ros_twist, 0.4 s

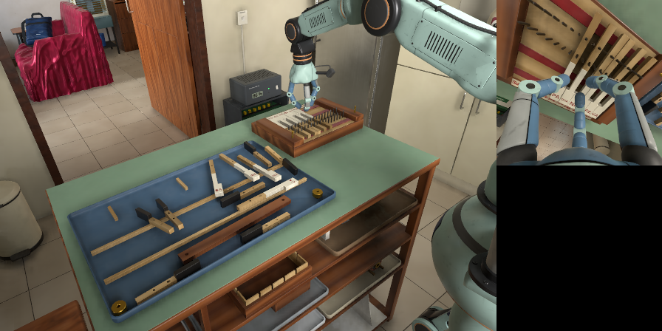R 662 -93 920, -5 -7 -100, -1 100 -7, 27, tips 0 -25 146, 16 11 145, -17 11 145. Base. Camera -158 684 1415, 70 -45 -55, -57 -82 -5

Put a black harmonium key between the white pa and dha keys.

twist: {linear: {x: 0.005, y: 0.249, z: 0.025}, angular: {x: 0.07, y: -0.05, z: -0.06}}
gripper: {position: 0.031}
thumb: {thumb_x: 0.000, thumb_y: 0.000, thumb_z: 0.000}
index: {index_x: 0.002, index_y: 0.001, index_z: 0.001}
middle: {middle_x: 0.000, middle_y: 0.000, middle_z: 0.000}
cmd_vel: {linear: {x: 0.000, y: 0.000}, angular: {z: 0.000}}
